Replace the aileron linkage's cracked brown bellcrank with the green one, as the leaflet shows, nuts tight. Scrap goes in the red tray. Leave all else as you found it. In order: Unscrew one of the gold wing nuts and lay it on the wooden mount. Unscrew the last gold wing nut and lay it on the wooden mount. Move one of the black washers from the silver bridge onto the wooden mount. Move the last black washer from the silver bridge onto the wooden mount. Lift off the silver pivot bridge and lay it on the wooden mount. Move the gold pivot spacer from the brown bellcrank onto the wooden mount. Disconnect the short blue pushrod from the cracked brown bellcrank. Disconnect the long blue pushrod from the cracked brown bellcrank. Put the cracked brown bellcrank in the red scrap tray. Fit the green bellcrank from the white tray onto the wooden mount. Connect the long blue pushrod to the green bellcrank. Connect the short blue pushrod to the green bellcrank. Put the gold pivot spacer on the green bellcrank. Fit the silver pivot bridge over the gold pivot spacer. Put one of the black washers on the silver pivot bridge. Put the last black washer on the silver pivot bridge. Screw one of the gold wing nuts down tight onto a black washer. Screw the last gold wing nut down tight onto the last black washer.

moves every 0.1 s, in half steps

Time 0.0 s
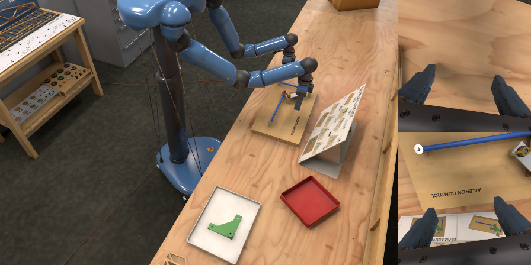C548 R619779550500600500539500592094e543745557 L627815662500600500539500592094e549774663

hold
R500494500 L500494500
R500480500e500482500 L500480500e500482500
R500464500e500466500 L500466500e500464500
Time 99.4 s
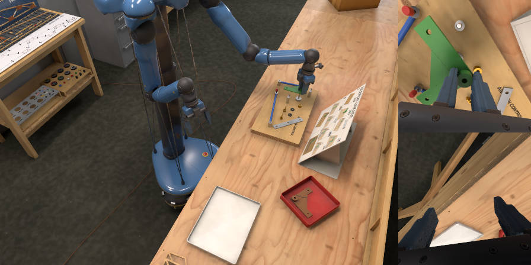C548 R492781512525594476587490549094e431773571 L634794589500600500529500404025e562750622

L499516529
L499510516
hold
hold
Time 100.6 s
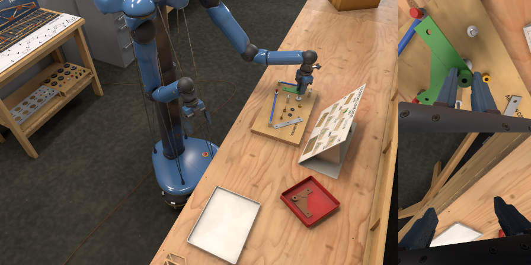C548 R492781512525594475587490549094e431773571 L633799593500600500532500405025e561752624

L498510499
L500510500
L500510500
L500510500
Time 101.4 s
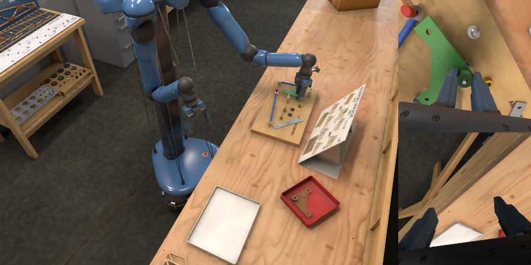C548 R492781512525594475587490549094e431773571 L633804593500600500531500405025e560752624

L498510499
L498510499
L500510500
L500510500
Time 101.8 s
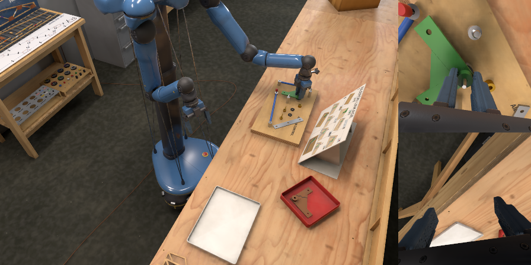C548 R492781512525594475587490549094e431773571 L633806593500600500531500405025e560752625

L498508499
L498506499
hold
hold
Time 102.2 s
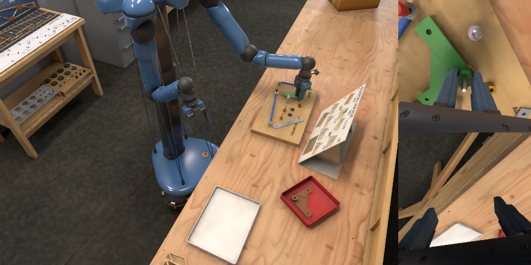C548 R492781512525594475587490549094e431773571 L633808593500600500531500405025e560752625

L500500500500500500514
hold
hold
hold
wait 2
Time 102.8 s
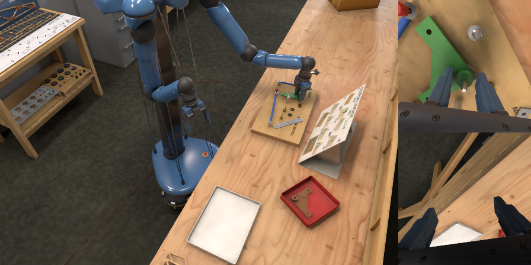C548 R492781512525594475587490549094e431773571 L633808593500600500531500405039e560752625

L500496500
L500480500
L500464500
L498460499
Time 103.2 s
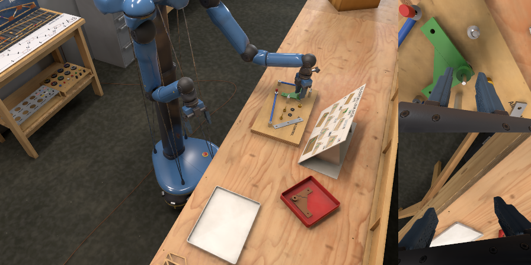C548 R492781512525594475587490549094e431773571 L633803593500600500531500405039e560752624

L493462502500494500485
L468468506500470500500
L441478512500448500500
L425490516500440500500
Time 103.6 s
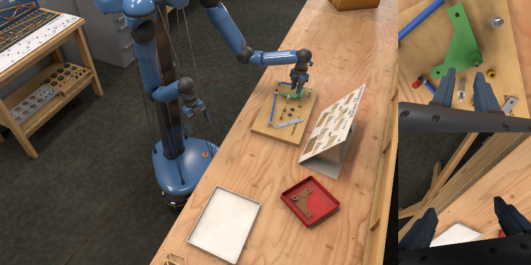C548 R492781512525594475587490549094e431773571 L625797594501600500556499417025e555756626

L417502517500438500500
L415510516498438499500
L418516517497438497500
L430522513498436499500
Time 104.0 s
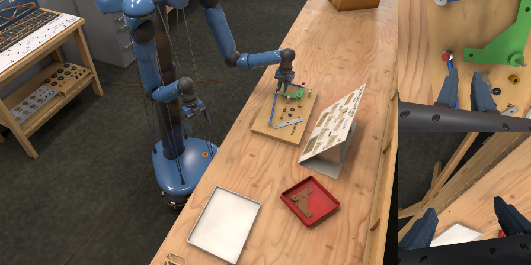C548 R492781512525594475587490549094e431773571 L607799598503600499588497452024e539766632

L446526510501444504500
L473528506502468507500
L493524502
L500512500501498503500
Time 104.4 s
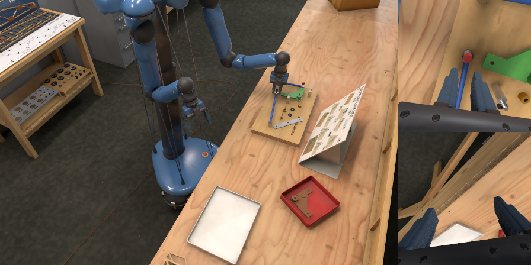C548 R492781512525594475587490549094e431773571 L601804599500600500596500471024e533768634

hold
hold
hold
hold
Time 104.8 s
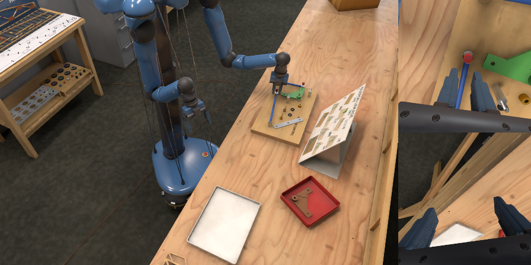C548 R492781512525594475587490549094e431773571 L601804599500600500596500472024e533768634

hold
L502500501
hold
hold
hold
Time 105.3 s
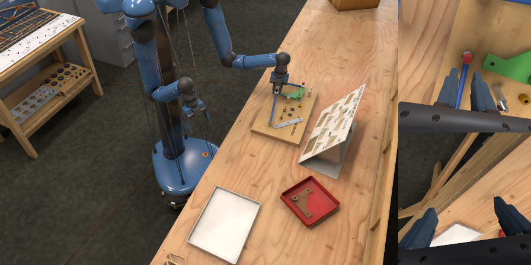C548 R492781512525594475587490549094e431773571 L602804599500600500596500472024e534768634

L498518499493500502500
L499536497486500504500
L498536499
L500526500496500501500
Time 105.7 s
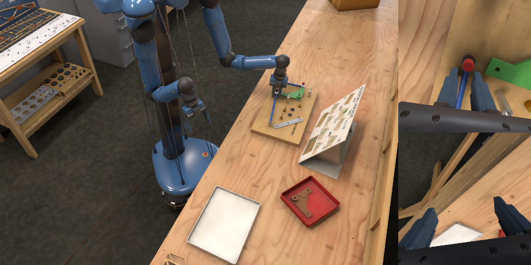C548 R492781512525594475587490549094e431773571 L601811599498600494596500472024e532769636

L500514500498502499500
L500506500
hold
hold
L500500500500500500476
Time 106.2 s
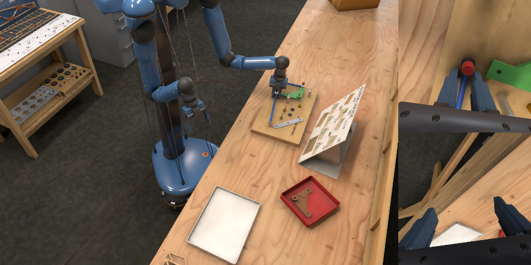C548 R492781512525594475587490549094e431773571 L601812599498600494596500471024e532769636

hold
L500498500
hold
hold
hold
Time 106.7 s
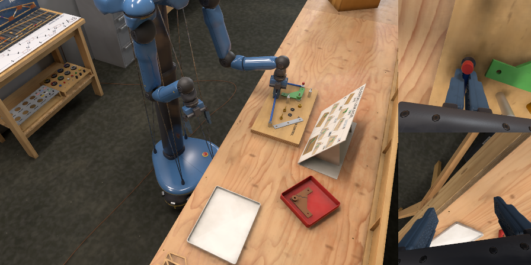C548 R492781512525594475587490549094e431773571 L601812599498600494596500471010e532769636

hold
hold
L499488502505500497500
L501476503509500497500
L501470503511500497500
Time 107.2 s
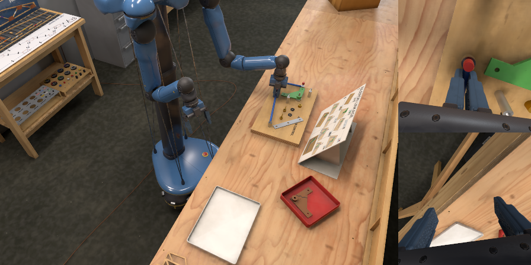C548 R492781512525594475587490549094e431773571 L601811599499600496596500471010e532769635

L500468500511500499500
L508474496507504498500
L519484494503510499500
L530490491500516500500
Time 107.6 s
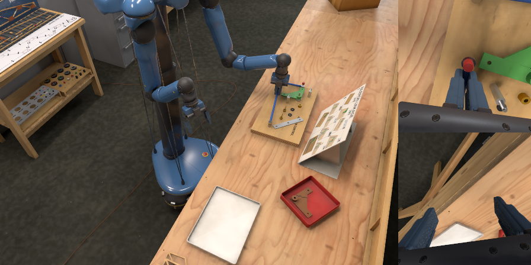C548 R492781512525594475587490549094e431773571 L604805598501600503595500468010e535768633

L538496487500518500500
L532502485500516500500
L523504489498512499500
L511502493498506499500
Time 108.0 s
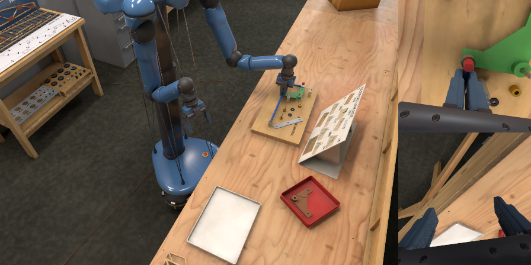C548 R492781512525594475587490549094e431773571 L611805596501600503590501456010e541765630

hold
hold
hold
hold
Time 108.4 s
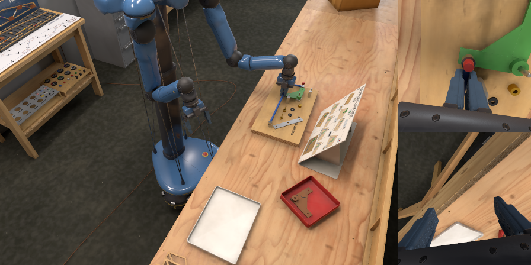C548 R492781512525594475587490549094e431773571 L611805595501600503590500456010e541765630

hold
L500500500
L500504500497500501500
L499510502
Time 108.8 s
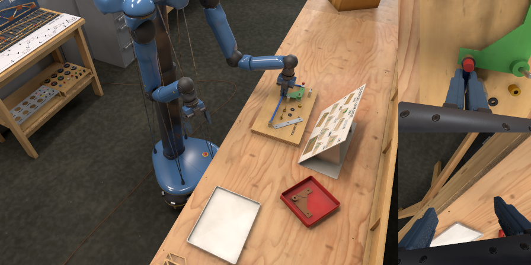C548 R492781512525594475587490549094e431773571 L611806595501600502590500456010e541765630

L499514502496500501500
L498516499495500503500
L500512500
L500506500497500501513
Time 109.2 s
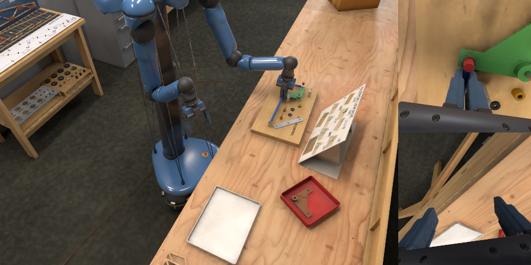C548 R492781512525594475587490549094e431773571 L611809595499600500590501456010e541765631

L500502500
hold
hold
hold
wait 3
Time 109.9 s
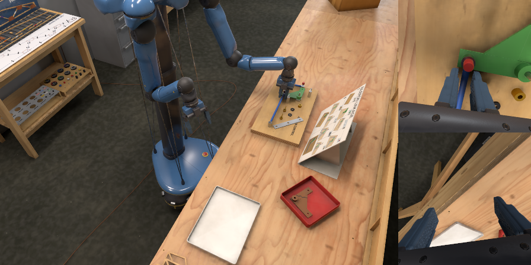C548 R492781512525594475587490549094e431773571 L611809595499600499590500456023e541765631

L500482500
L500464500
L500458500
L503462503500494500500
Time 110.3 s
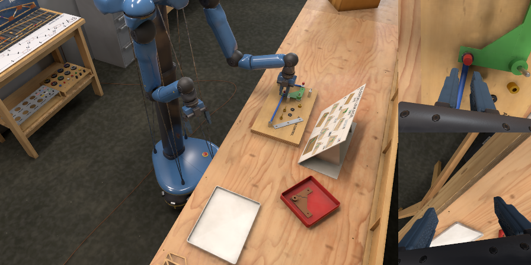C548 R492781512525594475587490549094e431773571 L611804595499600499590500456023e542765630

L518470521500460500500
L536480539500422500500
L549492550502406501500
L557504557502404501500
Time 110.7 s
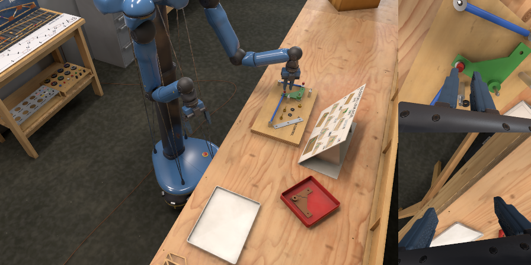C548 R492781512525594475587489549094e431773571 L618798603500600500600500504023e547762632

L558510559500404500500
L557512559500404500500
L555510556500404500500
L551510550503406499500
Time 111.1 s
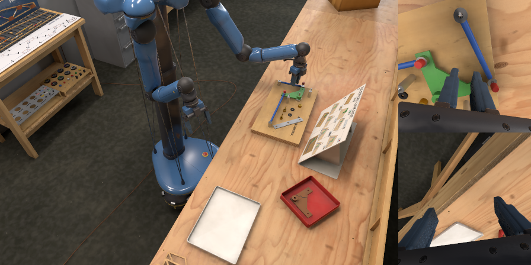C548 R492781512525594475587490549094e431773571 L631801615499600499571501571023e556758635

L538514540503410499500
L525518527501420498500
L513512513501452498500
L503504503500484500500
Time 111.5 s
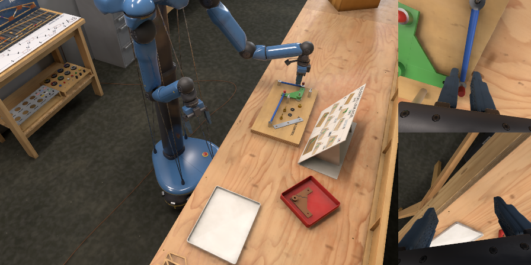C548 R492781512525594475587490549094e431773571 L637804622500600500522500597023e560756637

hold
hold
hold
hold
L496516499502500513500
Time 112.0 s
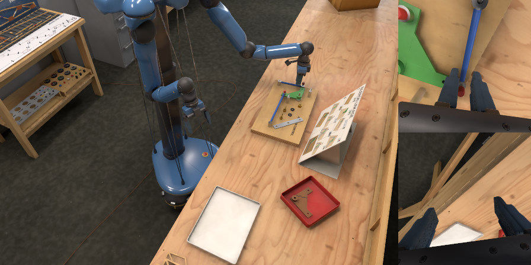C548 R492781512525594475587490549094e431773571 L637804622500600500521500598023e560756637

L492532499505500525500
L496530501505500518500
L500522500
L498512499
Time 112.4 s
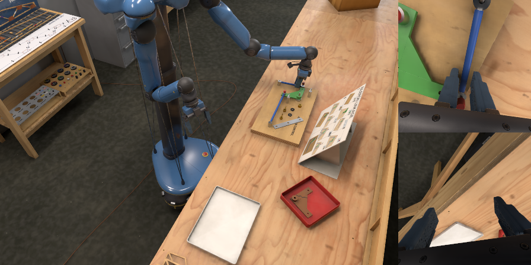C548 R492781512525594475587490549094e431773571 L637811622487599503521500598023e565751636

L497504501
hold
L500500500
L500500500500500500477
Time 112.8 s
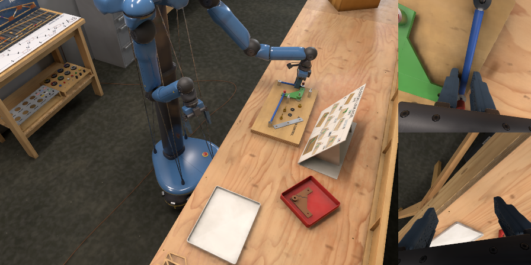C548 R492781512525594475587490549094e431773571 L636812622488599503521500598023e565751636

hold
hold
hold
hold
